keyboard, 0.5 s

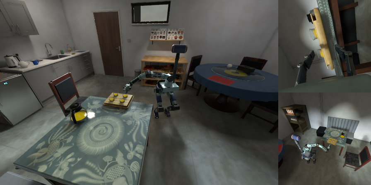R -220 795 1295, -24 0 -97, 0 100 0, 85. Base. Camera 1579, 0 52 85, 100 1 0

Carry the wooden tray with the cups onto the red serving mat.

> a10 r1 s39 x1
